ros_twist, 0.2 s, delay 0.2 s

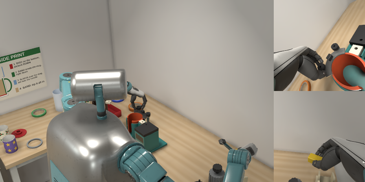R 537 -301 242, 29 59 -75, 95 -25 17, 19, tips 15 29 124, 21 62 125, 4 62 125. L 526 405 162, -1 0 -100, -94 33 1, 27, tips 15 -25 124, 24 -67 125, 6 -68 126. Base. Camera -453 -963 1172, 51 72 -47, 80 -60 -5

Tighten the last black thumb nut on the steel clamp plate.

right_twist: {linear: {x: 0.000, y: 0.000, z: 0.000}, angular: {x: 0.00, y: 0.00, z: 0.00}}
right_gripper: {position: 0.004}
right_thumb: {thumb_x: 0.000, thumb_y: 0.000, thumb_z: 0.000}
right_index: {index_x: 0.000, index_y: 0.000, index_z: 0.000}
right_middle: {middle_x: 0.000, middle_y: 0.000, middle_z: 0.000}
left_twist: {linear: {x: 0.003, y: -0.003, z: -0.001}, angular: {x: 0.00, y: 0.03, z: 1.76}}
left_gripper: {position: 0.031}
left_thumb: {thumb_x: 0.000, thumb_y: 0.000, thumb_z: 0.000}
left_index: {index_x: 0.000, index_y: -0.008, index_z: 0.000}
left_middle: {middle_x: 0.000, middle_y: 0.000, middle_z: 0.000}
cmd_vel: {linear: {x: 0.000, y: 0.000}, angular: {z: 0.00}}
